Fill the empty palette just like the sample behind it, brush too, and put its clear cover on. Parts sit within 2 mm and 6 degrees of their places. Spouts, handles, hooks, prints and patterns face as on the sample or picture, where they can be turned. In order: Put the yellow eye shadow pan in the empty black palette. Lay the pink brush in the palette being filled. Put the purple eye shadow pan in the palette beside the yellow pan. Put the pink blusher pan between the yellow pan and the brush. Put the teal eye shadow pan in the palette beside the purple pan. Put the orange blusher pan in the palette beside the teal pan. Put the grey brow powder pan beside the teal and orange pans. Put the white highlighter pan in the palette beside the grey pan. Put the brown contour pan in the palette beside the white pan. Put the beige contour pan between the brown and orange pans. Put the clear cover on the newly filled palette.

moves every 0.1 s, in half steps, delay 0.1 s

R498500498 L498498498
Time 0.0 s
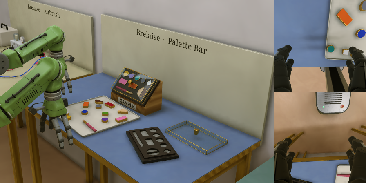C523 R429666546500600500436500577126t518426647i518574647m482574647r482426647e377631496 L408666666500600500564500423126t518574647i518426647m482426647r482574647e354619612

B501498504
B503494513
B507489527
R502500498 B511484541
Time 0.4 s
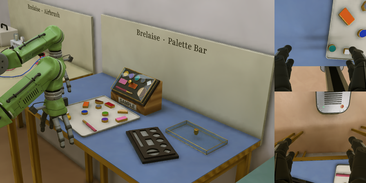C523 R429666548500600500435500576126t518426647i518574647m482574647r482426647e378631496 L406666667500600500565500424126t518574647i518426647m482426647r482574647e354619612

B514479553
B516475562
B518472570
B520470575
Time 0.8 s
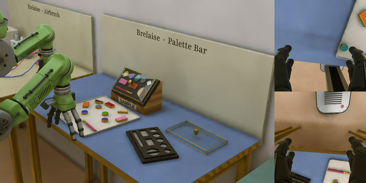C523 R435666560500600500423500564126t518426647i518574647m482574647r482426647e391631500 L393666674500600500577500436126t518574647i518426647m482426647r482574647e351619612

B521470577
B521471576
B520472573
B518473568
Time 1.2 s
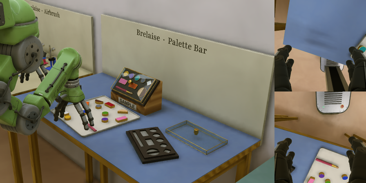C523 R440666578500600500411500545126t518426647i518574647m482574647r482426647e410631510 L374666679500600500589500455126t518574647i518426647m482426647r482574647e346619610

B516476560
B513480549
B509486536
B505491523
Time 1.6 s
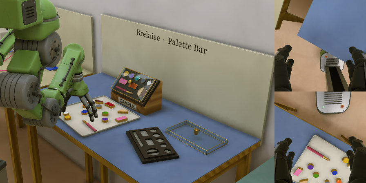C523 R441667592500600500405500530126t518426647i518574647m482574647r482426647e424631521 L359666681500600500595500470126t518574647i518426647m482426647r482574647e343619607

B502496510
hold
hold
hold
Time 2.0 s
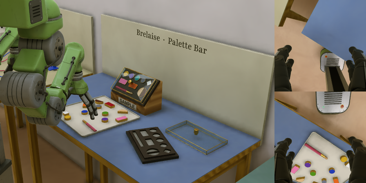C523 R441666594500600500404500527126t518426647i518574647m482574647r482426647e426631523 L356666681500600500596500473126t518574647i518426647m482426647r482574647e342619606

hold
hold
hold
hold
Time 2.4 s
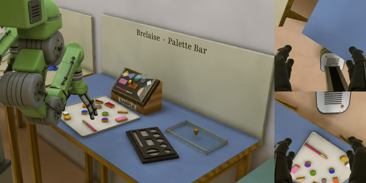C523 R441666594500600500404500527126t518426647i518574647m482574647r482426647e426631523 L356666681500600500596500473126t518574647i518426647m482426647r482574647e342619606

hold
hold
hold
hold
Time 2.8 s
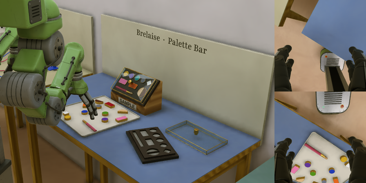C523 R441666594500600500404500527126t518426647i518574647m482574647r482426647e426631523 L356666681500600500596500473126t518574647i518426647m482426647r482574647e342619606

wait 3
R490504513500490500500t500505500i500495500m500495500r500505500
R482510532500478500500t500511500i500489500m500489500r500511500
R476514545500468500500t500512500i500489500m500489500r500511500
R473518551500464500500t500510499i500489499m500489499r500511499
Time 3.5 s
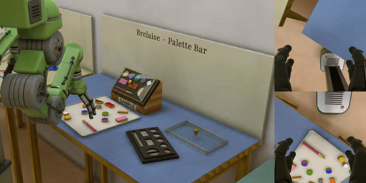C523 R439667597500600500402500520121t518431647i518568647m482568647r482432647e427631526 L356666681500600500596500473126t518574647i518426647m482426647r482574647e342619606

R470518555502462500500t500507500i500489500m500489500r500511500
R470516555502462500500t500505500i500489500m500489500r500511500
R470516555502462500500t500505500i500488500m500488500r500512500
R470518555502462500500t500506500i500489499m500489499r500511499
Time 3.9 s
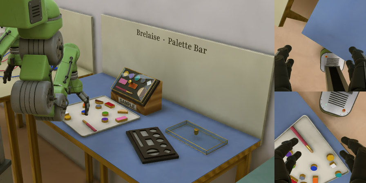C523 R433671609500600499400500493096t518443647i518555647m482555647r482445647e428633536 L356666681500600500596500473126t518574647i518426647m482426647r482574647e342619606

R470518555502462500500t500507500i500489494m500489494r500511494
R471518553502462500500t500508500i500488489m500488489r500512489
R473520551502464500500t500509498i500487485m500487485r500513485
R476522547502466502500t500509495i500489489m500489489r500511489
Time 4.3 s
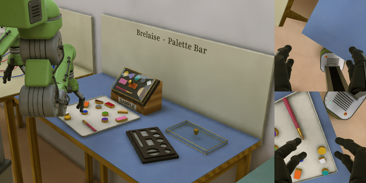C523 R427676621500600499406500466073t518451647i518539642m482539642r482460642e427634547 L356666681500600500596500473126t518574647i518426647m482426647r482574647e342619606

R481520534502474502500t500509492i500490494m500490494r500510494
R489518521502484500500t500510488i500490498m500490498r500510498
R495510507502492500500t500512488i500489499m500489499r500511499
Rt500510492i500495500m500495500r500505500
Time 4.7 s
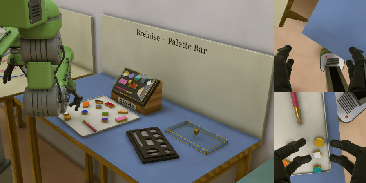C523 R423680629500600499414499449047t518463639i518526631m482526631r482474631e426635554 L356666681500600500596500473126t518574647i518426647m482426647r482574647e342619606

R500498498502500500500t500507497i500495500m500495500r500505500
Rt500505499
Rt500505500
R500500498t500508500
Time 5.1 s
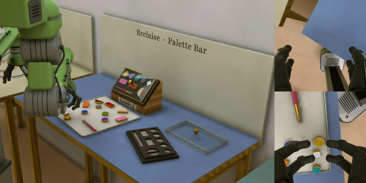C523 R422681629500600500415500448030t518474631i518519631m482519631r482481631e426636554 L356666681500600500596500473126t518574647i518426647m482426647r482574647e342619606

R502506498t500503499i500497499m500497499r500503499
R502512498t500505498i500493497m500493497r500507497
R502518498t500500499i500500499m500500499r500500499
R500522498t500502501i500502501m500502501r500498501
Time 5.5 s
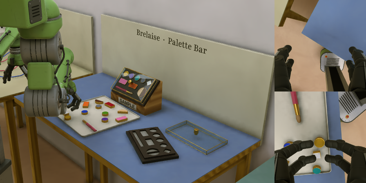C523 R423682630500600500415500448020t518480630i518516630m482516630r482484630e426637554 L356666681500600500596500473126t518574647i518426647m482426647r482574647e342619606

R500522498
R502520498
R502518498
R502516498
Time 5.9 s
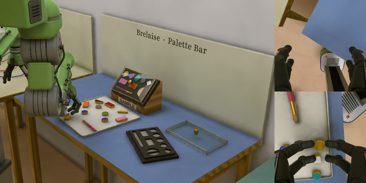C523 R423687630500600500415500448020t518481631i518518631m482518631r482482631e426639554 L356666681500600500596500473126t518574647i518426647m482426647r482574647e342619606

R500512498
R500510498
R500508498
R500506498
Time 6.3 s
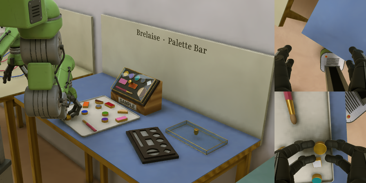C523 R423690630500600500415500448020t518482631i518518631m482518631r482482631e426640554 L356666681500600500596500473126t518574647i518426647m482426647r482574647e342619606

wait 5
R501498496
hold
R501498496
hold
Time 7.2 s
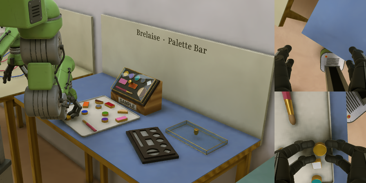C523 R423691629500600500415500448020t518482631i518518631m482518631r482482631e426641553 L356666681500600500596500473126t518574647i518426647m482426647r482574647e342619606

hold
R500500498t500504500i500497500m500497500r500503500
R500502498t500506500i500495500m500495500r500505500
Ri500495500m500495500r500505500
Rt500504500i500495500m500495500r500505500
Rt500503500i500495500m500495500r500505500
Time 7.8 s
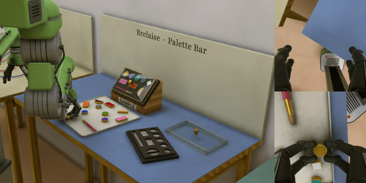C523 R423691629500600500415500448011t518487631i518514631m482514631r482486631e426641553 L356666681500600500596500473126t518574647i518426647m482426647r482574647e342619606

Rt500503500i500495500m500495500r500505500
Rt500499499i500498499m500498499r500502499
Rt500501498i500495497m500495497r500505497
Rr500505496
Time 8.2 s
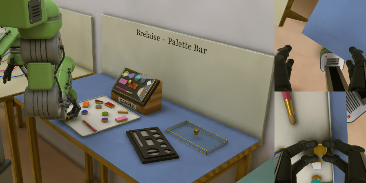C523 R423691629500600500415500448008t518488632i518512632m482512632r482488632e426641553 L356666681500600500596500473126t518574647i518426647m482426647r482574647e342619606

R500496498i500496497m500496497r500505497
R500476498
R507458495
R536452485
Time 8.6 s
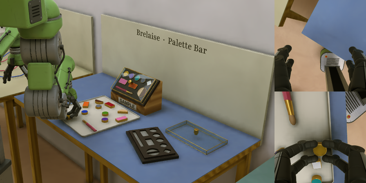C523 R423689629500600500415500448008t519488630i518511631m482511631r482487631e426640553 L356666681500600500596500473126t518574647i518426647m482426647r482574647e342619606

R570460475
R593476468
R604490463
R608496462
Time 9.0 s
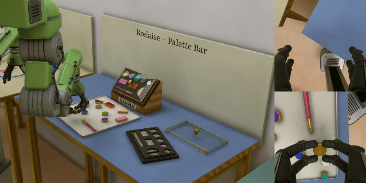C523 R435681625500600500415500448008t519488630i518511631m482511631r482487631e429637550 L356666681500600500596500473126t518574647i518426647m482426647r482574647e342619606

R610498462
R610500462e521486491 Le502502502
R608500462
R608498462
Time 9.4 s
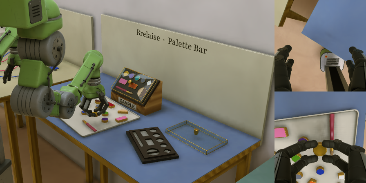C523 R458681618499600500415499448008t519488630i518511631m482511631r482487631e434635546 L356666681500600500596500473126t518574647i518426647m482426647r482574647e342619606

R608500462
R608500462
R610500462
R610498464
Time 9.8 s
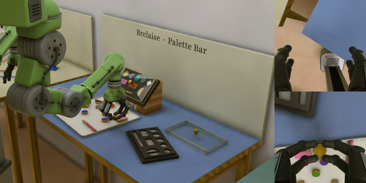C523 R481681610499600500415499448008t519488630i518511631m482511631r482487631e439633547 L356666681500600500596500473126t518574647i518426647m482426647r482574647e342619606

R608498464
R604500463
R598502465
R581504470
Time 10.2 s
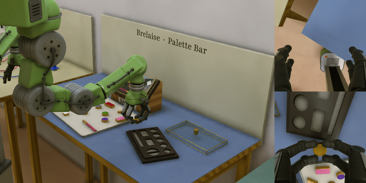C523 R504681602499600500415499448008t519488630i518511631m482511631r482487631e449631550 L356666681500600500596500473126t518574647i518426647m482426647r482574647e342619606

R563508478
R542512485
R523514491
R509508495
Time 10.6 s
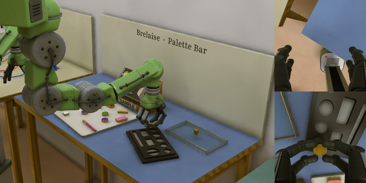C523 R518683598499600500415499448008t519488630i518511631m482511631r482487631e457630552 L356666681500600500596500473126t518574647i518426647m482426647r482574647e342619606

hold
R498498498
Rt500502498m500497499
hold
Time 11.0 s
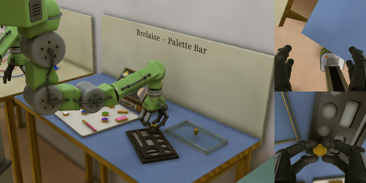C523 R520685597500600500415500448008t519488630i518511631m482511631r482487631e458631552 L356666681500600500596500473126t518574647i518426647m482426647r482574647e342619606

hold
R496498499
hold
hold
